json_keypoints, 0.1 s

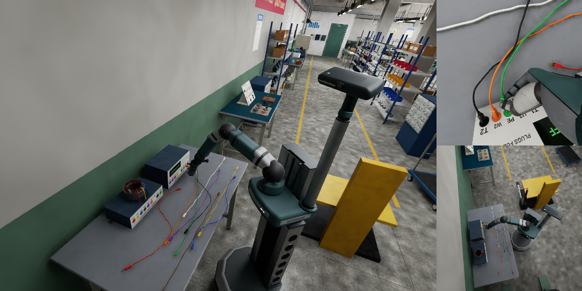R 357 -595 58, 3 -88 -47, 37 44 -82, 0, tips 16 36 124, 16 57 126, 6 45 63. Base. Camera 698 741 1108, -33 -79 -51, -94 34 8
{"arm": {"points": [353.7, -488.9, 113.9, 353.5, -599.4, 66.2, 361.0, -590.6, 49.9], "thumb": [15.9, 36.1, 123.7], "index": [16.2, 56.8, 125.6], "middle": [6.5, 44.9, 63.0]}, "base": [0.0, 0.0, 0.000]}

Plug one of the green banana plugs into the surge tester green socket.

{"arm": {"points": [356.6, -491.1, 108.8, 357.3, -601.6, 61.1, 364.8, -592.7, 44.7], "thumb": [16.9, 43.1, 121.7], "index": [17.1, 48.8, 122.6], "middle": [6.4, 44.8, 63.6]}, "base": [0.1, 0.0, 0.000]}
